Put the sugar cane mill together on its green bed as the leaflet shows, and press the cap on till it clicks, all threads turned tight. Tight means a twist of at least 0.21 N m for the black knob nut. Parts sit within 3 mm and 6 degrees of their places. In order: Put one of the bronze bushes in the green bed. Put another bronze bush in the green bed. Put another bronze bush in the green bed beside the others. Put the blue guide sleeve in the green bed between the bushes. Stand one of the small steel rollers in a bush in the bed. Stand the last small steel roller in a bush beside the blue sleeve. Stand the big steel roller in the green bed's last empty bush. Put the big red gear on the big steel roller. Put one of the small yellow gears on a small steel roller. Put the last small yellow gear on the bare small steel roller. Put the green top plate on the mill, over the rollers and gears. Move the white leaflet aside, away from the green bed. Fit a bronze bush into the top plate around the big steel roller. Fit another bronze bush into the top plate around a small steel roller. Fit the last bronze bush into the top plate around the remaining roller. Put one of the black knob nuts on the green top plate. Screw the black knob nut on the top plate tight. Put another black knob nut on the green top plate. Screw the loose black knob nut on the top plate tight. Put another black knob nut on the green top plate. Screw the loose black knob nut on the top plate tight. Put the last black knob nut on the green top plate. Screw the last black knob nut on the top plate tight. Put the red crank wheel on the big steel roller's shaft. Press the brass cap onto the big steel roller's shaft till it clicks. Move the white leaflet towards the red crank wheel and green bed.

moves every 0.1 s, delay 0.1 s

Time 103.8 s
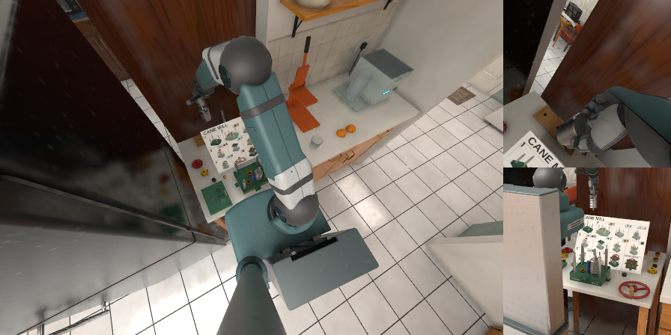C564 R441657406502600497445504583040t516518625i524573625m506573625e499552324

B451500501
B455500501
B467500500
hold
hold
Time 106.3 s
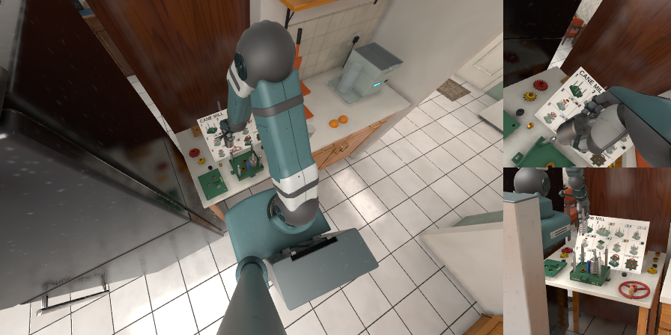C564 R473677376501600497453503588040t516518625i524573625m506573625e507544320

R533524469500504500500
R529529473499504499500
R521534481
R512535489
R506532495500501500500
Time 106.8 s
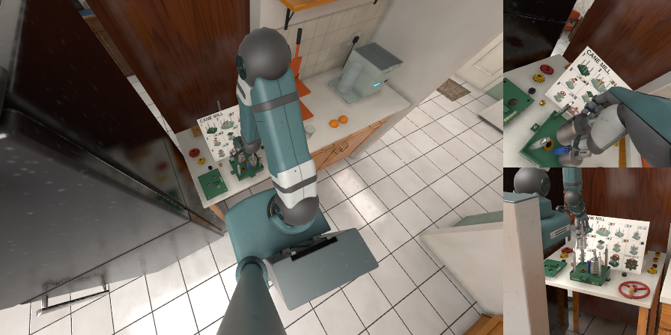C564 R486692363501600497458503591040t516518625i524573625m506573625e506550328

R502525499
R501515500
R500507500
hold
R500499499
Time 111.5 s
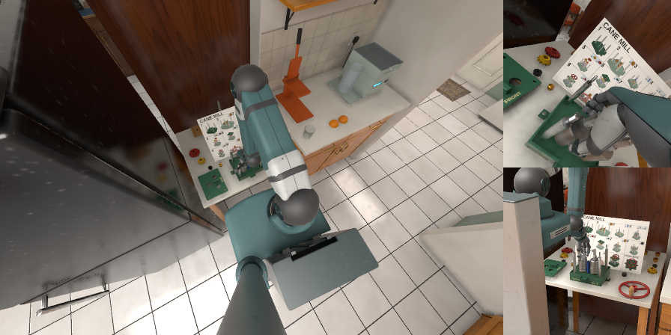C564 R488716363501600497460503591057t515511625i524583626m506583626e500575346

R500467500
R500471500
R500480500
hold
hold
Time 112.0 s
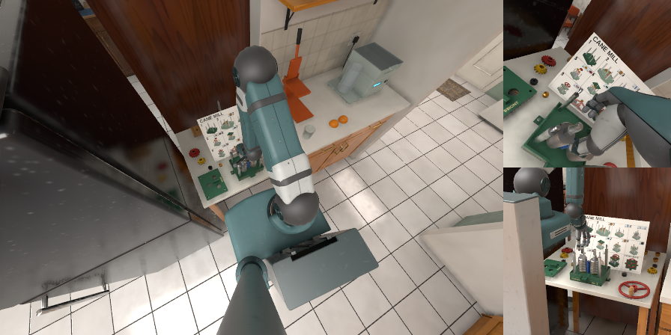C564 R488704363501600497460503591057t515511625i524583626m506583626e503562339

hold
hold
Ri499501500m500499500
Rt500495501i498507501m499488496
Rt500486500i495515500m498470480
Rt500480499i494517500m499465461
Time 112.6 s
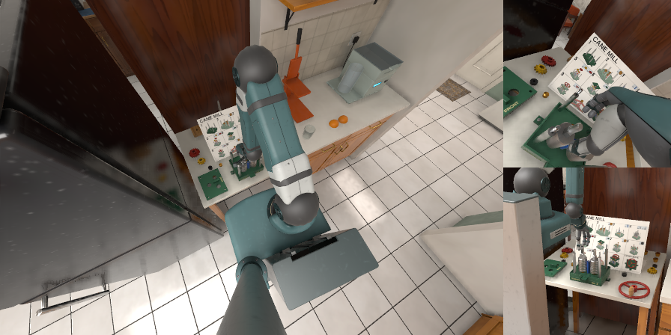C564 R488704363501600497460503591057t515510625i523585626m506580625e503562339

Rt500482498i494515498m501475456
Ri495509498m502489470
hold
Rm500499495
hold
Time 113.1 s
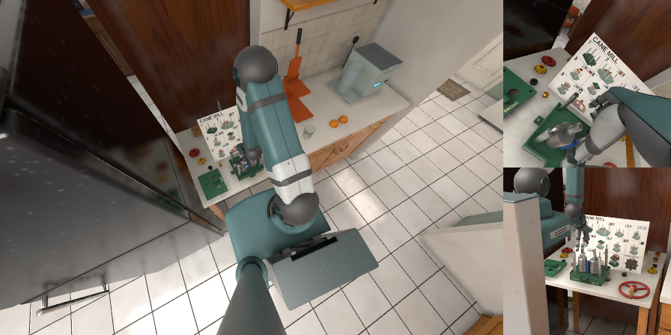C564 R488704363501600497460503591070t515489623i515605624m506543577e503562339

R498495504t500516501i500489501
R494486511499499499500i500487501
R489475520498498498500t500514501i500487501
R485466526497498498500t500511500i500489500
R483462532497498498500t500513500i500488500
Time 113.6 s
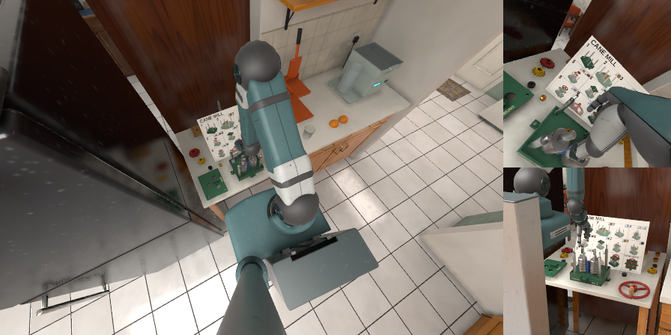C564 R485697368503600495458506591048t515504625i515591626m506543574e505554333

R483461535497498498500t500513500i500489500
R482464537t500511500i500489500
R482468540499499499500t500509500i500488500
R482472542501499499500t500508500i500494500
R482475545502499500500t500502500i500494500
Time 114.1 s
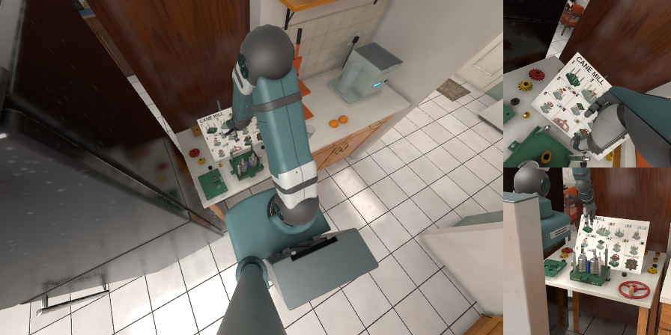C564 R476679387506599492456510589022t515521625i515573626m506543574e508548327

R482478546503499501500t500503500i500496500
R482479546504499501500t501505499i501492499m500500499
R483479546504499501500t500502500i500498500m500501500
R483478546504499501500t500501500
R483479545504499501500m500500501
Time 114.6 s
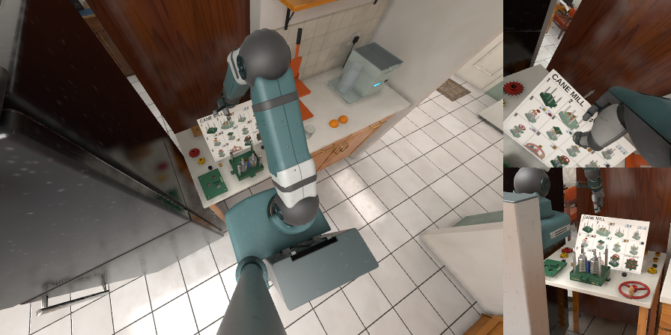C564 R468668409506600497455506589014t516526624i516566625m506543574e507551330

R483480543
R485482538503500501500
R488485531503499501500
R492490521
hold
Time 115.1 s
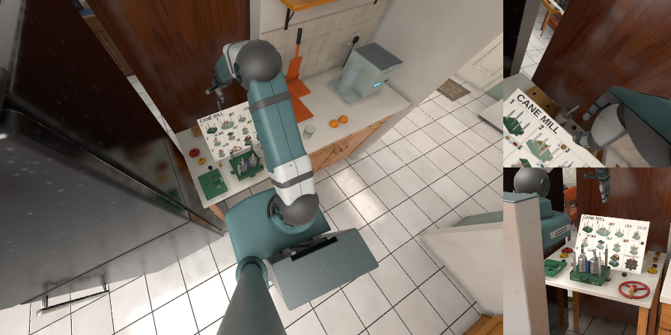C564 R459658431505600502453501588015t515525625i515568626m506543574e504560337

R499499502
R500500500
R500500500501500500500
hold
hold
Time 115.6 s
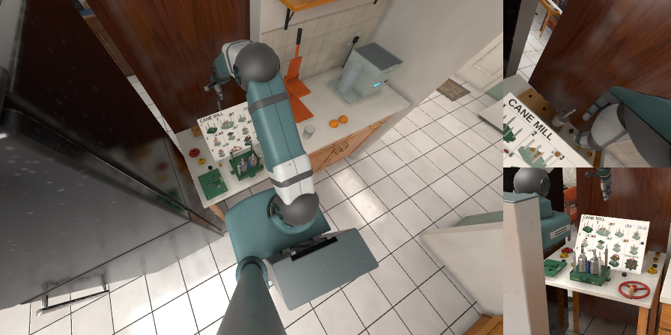C564 R459658432505600503453500588015t515525625i515568626m506543574e504560337

B504500500
B514500500
B524500500
B525500499
B514500499
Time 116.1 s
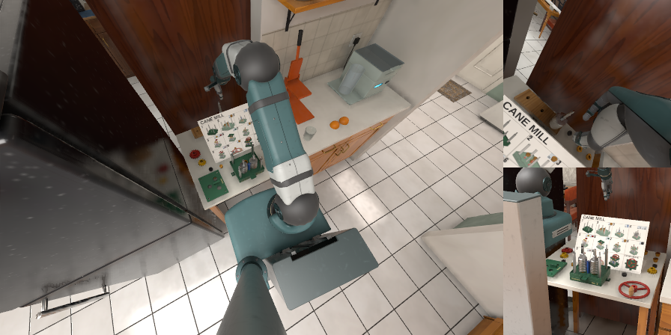C564 R458657432505600503453499588015t515525625i515568626m506543574e503560338

hold
hold
hold
hold
hold
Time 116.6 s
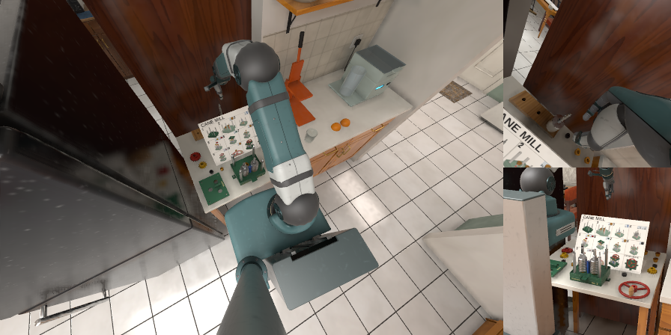C564 R459657432505600503453500588015t515525625i515568626m506543574e504560338

hold
hold
hold
hold
hold
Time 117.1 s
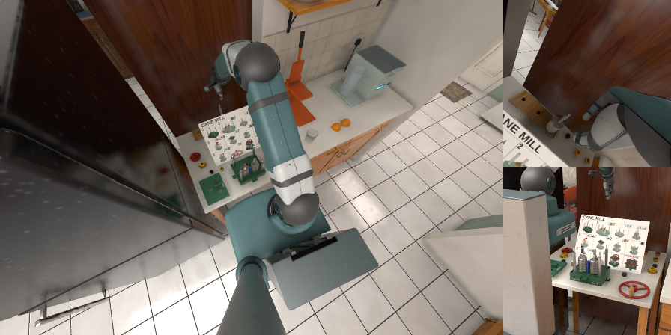C564 R459657432505600503453500588015t515525625i515568626m506543574e504560338

R500504499e500505500
R500512499e500512500
R500521500e500520501
R500527501e500524501
R500528500e499525502
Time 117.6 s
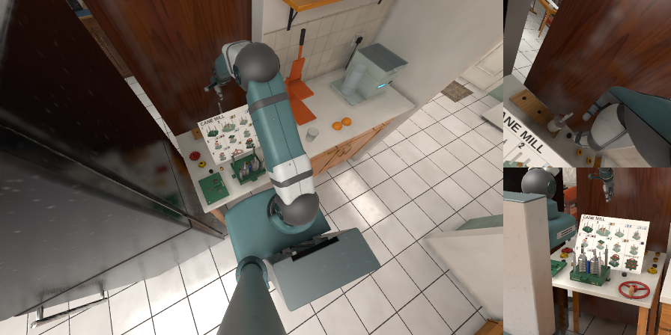C564 R459658432505600503453500588015t515525625i515568626m506543574e504560338

R500523500e500522501
R500519500e500520500
R500519500e500520499
R500517500e501519498
R500509500e501513498
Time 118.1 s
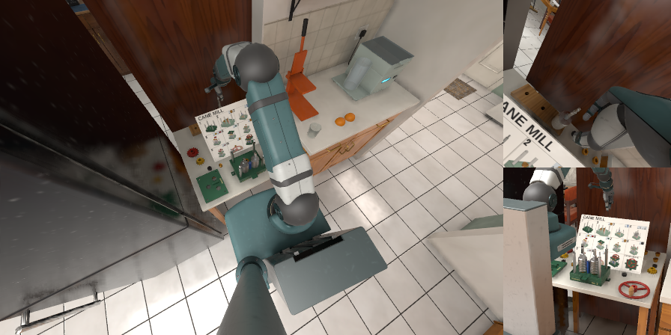C564 R459659432505600503453500588015t515525625i515568626m506543574e504561338

hold
hold
hold
hold
R497506510
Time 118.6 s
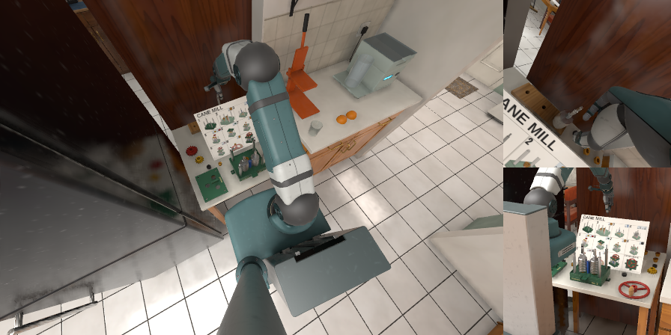C564 R459657432505600503453500588015t515525625i515568626m506543574e504560337

R493512522501500500500
R488520535502499500500
R485524542
R485524542502499500500
R487521539
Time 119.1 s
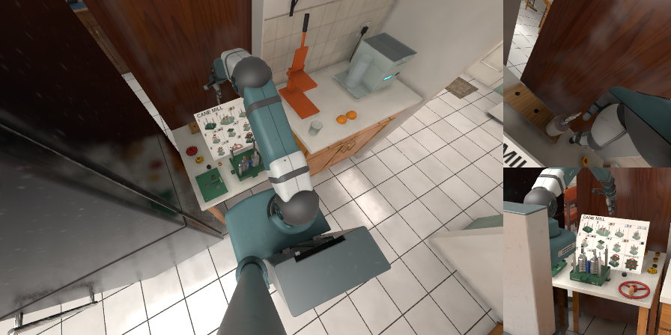C564 R453666447505600504452499588015t515525625i515568626m506543574e500580348

R489517532503500501500
R492514525
R495508516502499500500
R497505509
hold
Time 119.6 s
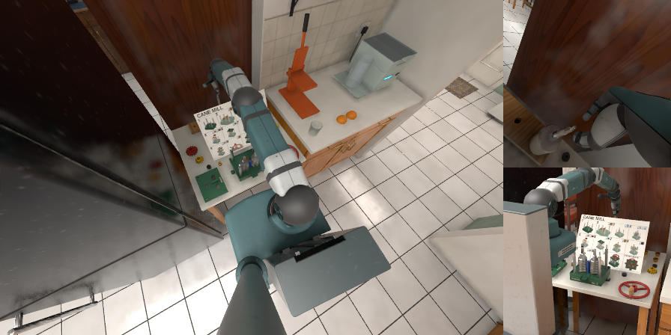C564 R449673459505600506452497588015t515525625i515568626m506543574e498600353

hold
hold
hold
hold
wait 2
R500505501500501501500
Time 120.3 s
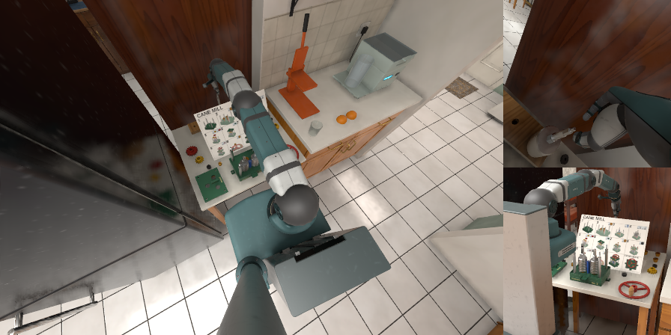C564 R449673460505600507451496587015t515525625i515568626m506543574e497603354

R500511501500502502500
R501516500500502502500
R501518500499502502500
R500519499499502502500
R500518500499502502500
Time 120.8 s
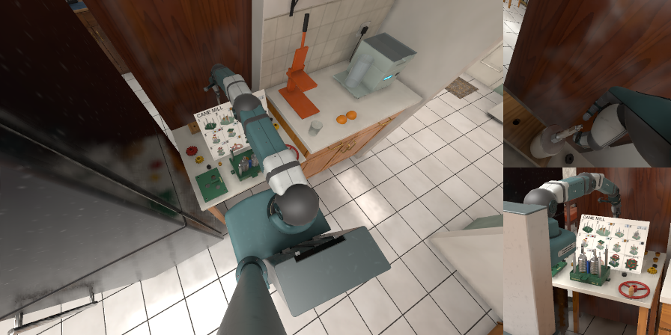C564 R449680460503600506455496589015t515525625i515568626m506543574e497606354

R500515500499502501500
R500511500
R500508499500501501500
R500505500
hold
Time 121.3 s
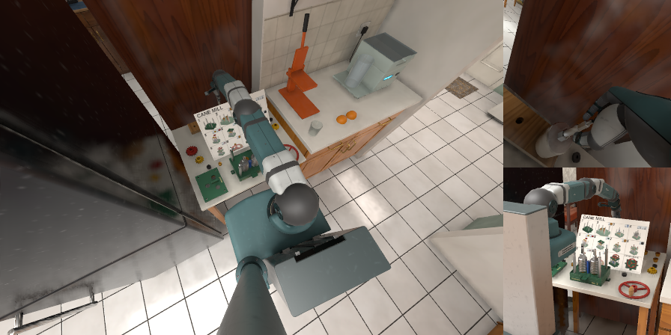C564 R449686460501600505457496590015t515525625i515568626m506543574e497612354

hold
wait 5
Rt500506500i500494500
hold
Rt500506500i500493500
Rt499505500i500493500
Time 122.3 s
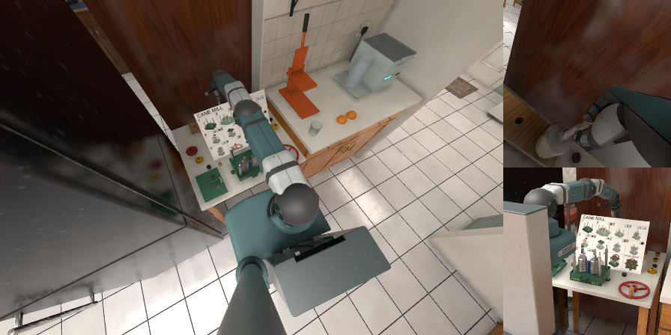C564 R449686460501600505457496590010t515529625i515564626m506543574e497613354

Rt500505500i501493500
Rt500505500i501493500
Rt500503500i501493500
Rt500506498i501492497
R500499499t502517493i503482492m500500497
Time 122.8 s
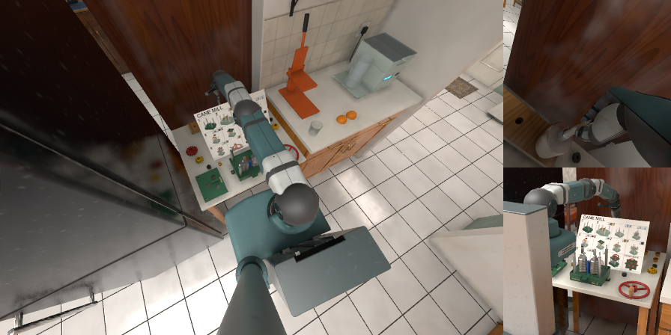C564 R449686460501600505457496590001t515534625i516557627m506543574e497613354

R500498499t502522491i504478490
R500496500t502514495i503486494m500500497
R500495500t502516494i503483493m500500497
R500494500t502519493i503480491m500500497
R500493500t502522492i504477490m500500497
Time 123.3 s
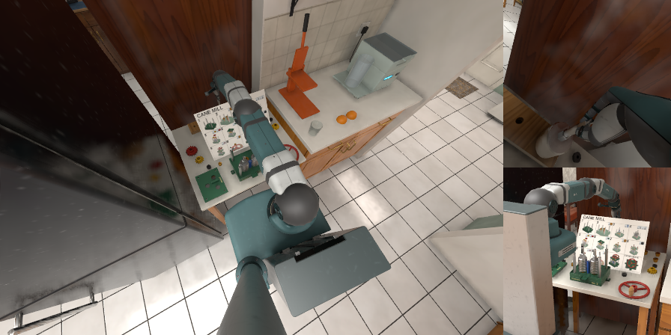C564 R449686460501600505457496590000t515535624i517556626m506543571e497612354

Rt502524490i502475488m500500497
R500493499t503527488i499473485m500500497
R500492499t508528487i504472485m500500497
R500490500m500500497
R500490500
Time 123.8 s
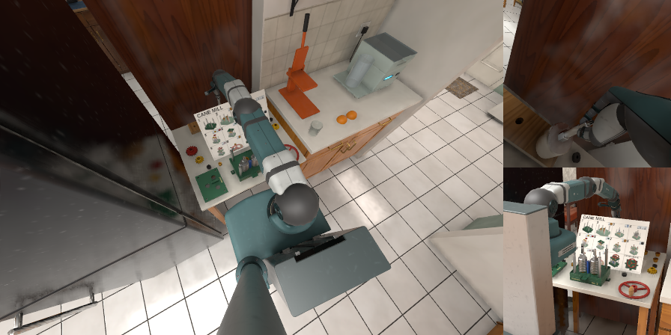C564 R449686460501600505457496590000t512536624i517555625m506544566e498610354

R501490499t508529487m500501498
R501489499
hold
hold
hold
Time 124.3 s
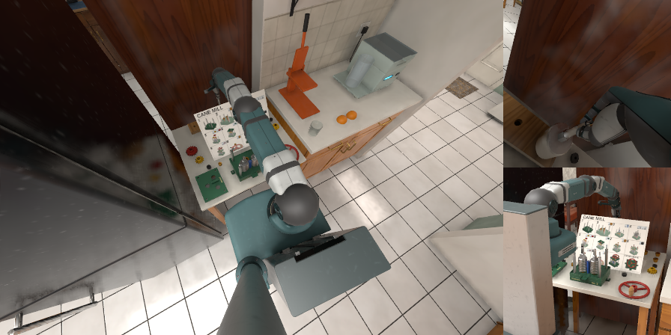C564 R449683460501600505457496590000t514535624i516555625m506545564e498609354

hold
hold
R501494499500500500500t507529487i505473486m500500499
R501493498
R501493498
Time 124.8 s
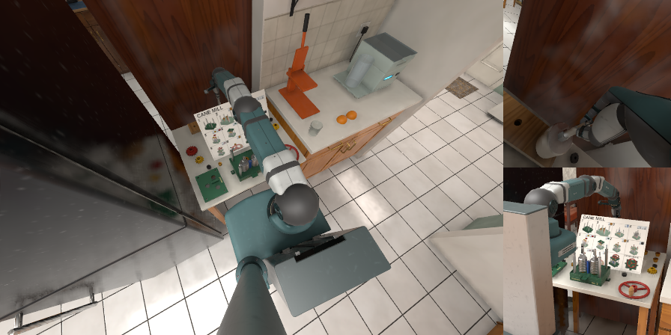C564 R449683460501600505457496590000t514535624i516555625m506545563e498609354

hold
hold
hold
R501490499
R501484499
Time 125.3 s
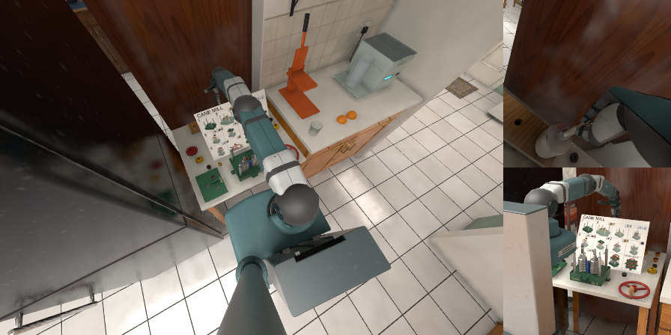C564 R449683460501600505457496590000t515535624i517555626m506545563e498607354

R501475499
R501469497
R501462496
R502458494
R504457491
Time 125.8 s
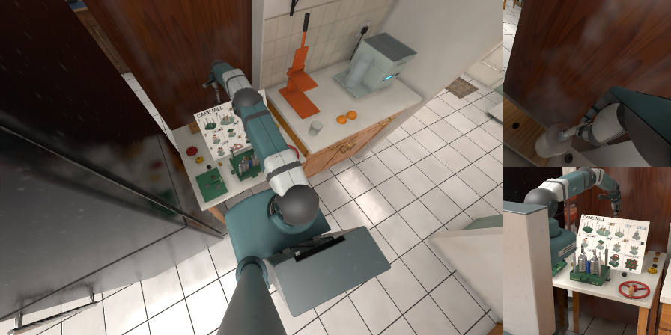C564 R449672459501600505457496590000t515535624i517555626m506545563e498599353

R505458489
R506459487
R506459486t507530486
R507458485
R507458484
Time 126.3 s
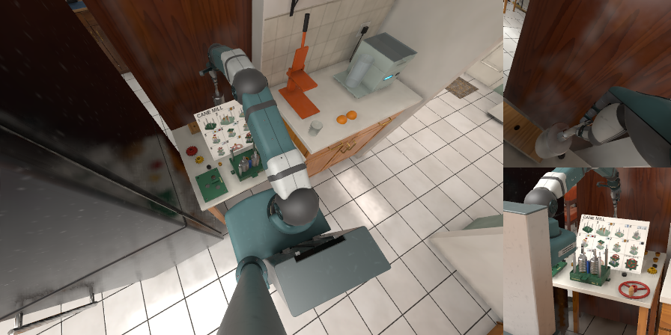C564 R451653454501600505457496590000t515535624i517555626m506545563e500580348

R507459484
R507459484
R507459484
R507458484
R508459483
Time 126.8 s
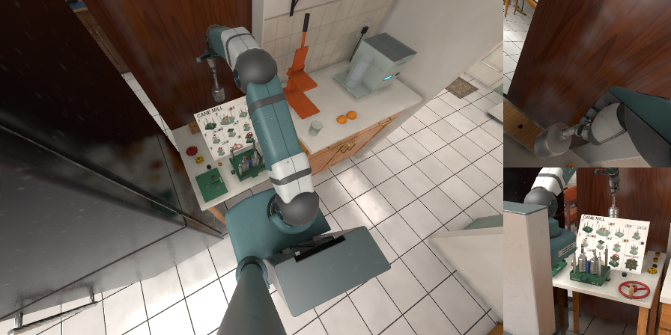C564 R455635447501600505457496590000t518535624i517555626m506545563e504564340

R508460482
R509464481
R509468480
R511476477
R513483474499501500500
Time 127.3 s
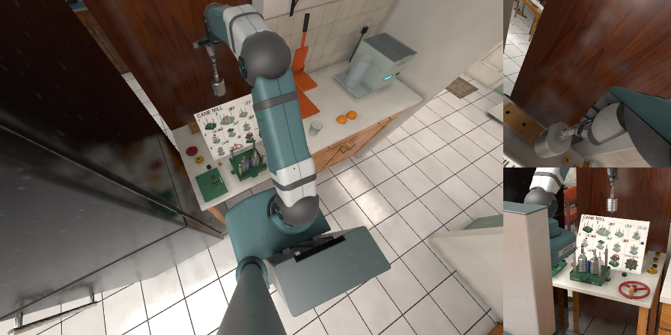C564 R459618438501600505457496590000t518535624i517555626m506545563e508551330

R515491471t504529487i505473486
R517495469
R518496467
R518494466500501500500
R518494465
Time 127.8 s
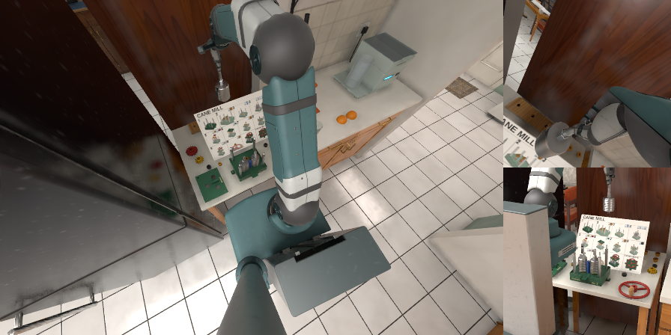C564 R466615424501600505458496591000t519535624i516555625m506545563e514540317

R518497466
R517502467t502529487
R516507468499501500500
R515511470
R514514471
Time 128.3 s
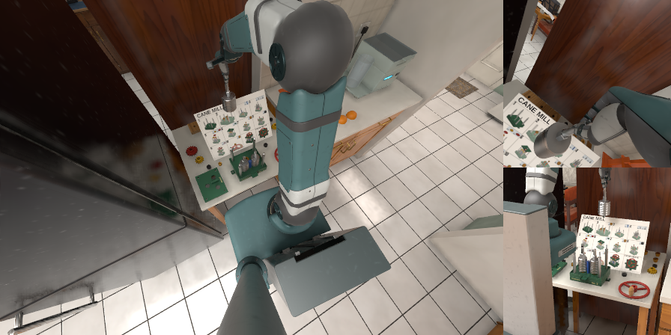C564 R475617407501600505459495591000t519535624i516555625m506545563e520533303

R513517472
R512520472
R512521472t501529487
R512522472
R513523472499501500500
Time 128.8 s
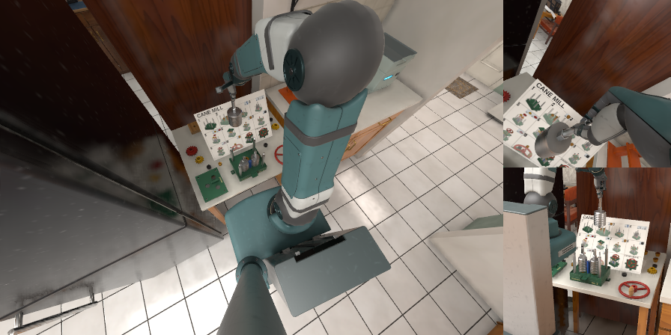C564 R482628393501600505460496592000t518535624i516555625m506545563e523530295

R513523472
R513522473
R512521473
R511521475
R510520478500500500500
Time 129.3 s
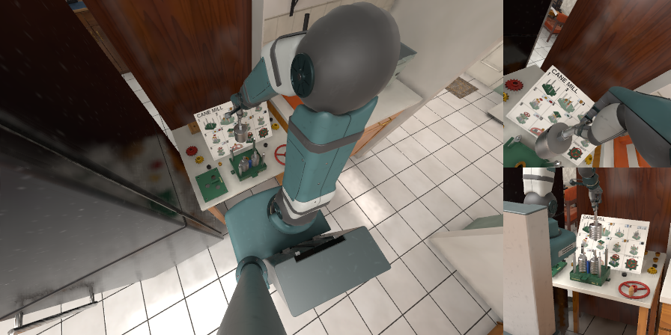C564 R488643378501600505461496592000t518535624i516555625m506545563e525529292

R508519483t501529487
R506516487
R504514491
R503511494500501500500
R502507497
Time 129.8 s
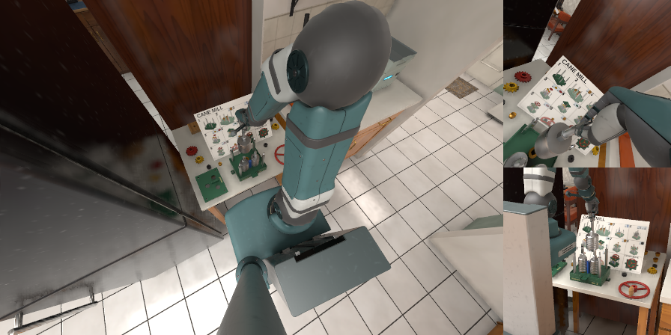C564 R492653371501600505461496592000t517535624i516555625m506545563e524530295

R501502499
R500498499500500500500
hold
R500496499
hold
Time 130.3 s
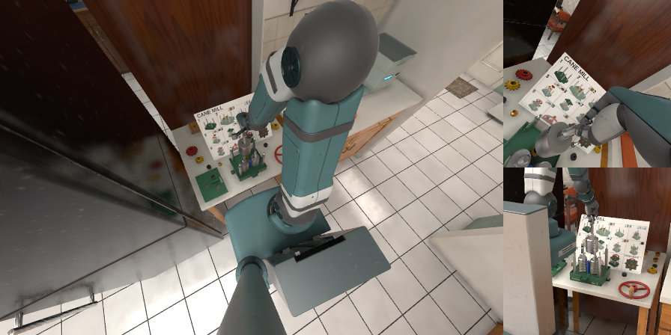C564 R492656370501600505462496592000t517535624i516555625m506545563e523531298

Rt501529487i506472485
hold
hold
hold
hold
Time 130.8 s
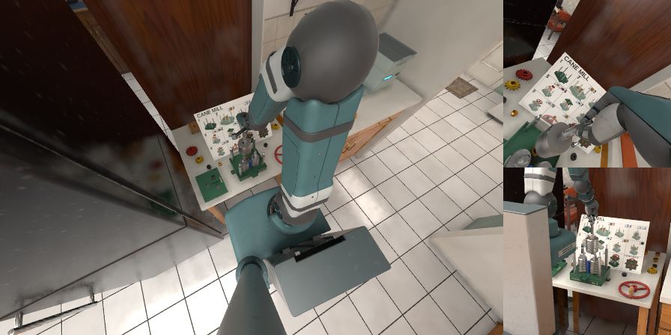C564 R492656370501600505462496592000t515535624i516555625m506545563e523531298

hold
hold
R500497500
hold
hold
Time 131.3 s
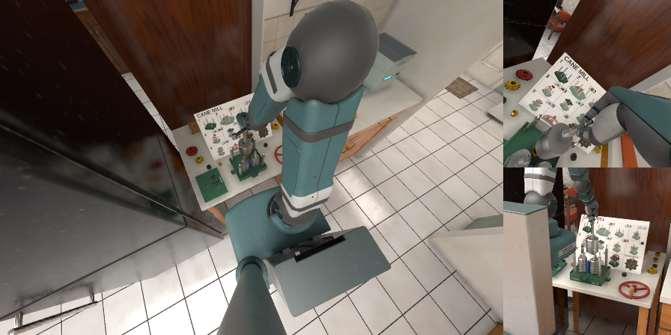C564 R492657370501600505462496592000t513535624i516555625m506545563e523531298

hold
hold
R499501500
R498508501
R499514501
